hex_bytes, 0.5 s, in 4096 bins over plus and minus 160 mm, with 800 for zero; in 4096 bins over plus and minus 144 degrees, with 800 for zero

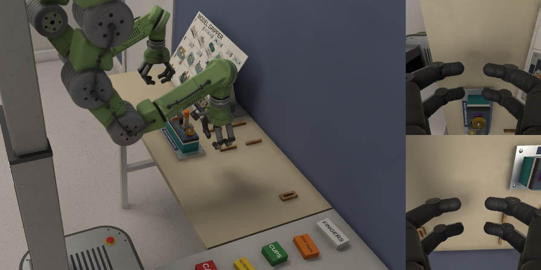R 113 909 1171, 4 100 4, -43 -2 90, 27, tips 19 -22 130, 18 22 131, -18 21 130, -18 -21 131. L -105 929 1538, 0 100 0, 92 0 39, 22, tips 18 19 131, 18 -19 131, -18 -18 130, -18 19 130. Base. Camera 1050, 5 60 80, 100 -8 0

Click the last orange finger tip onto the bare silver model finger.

7ED4DF8DF8028277FCC8F8008008008008008008008008008008008007FC8017FF800800800D34800800800800800800800800800800800800800800800
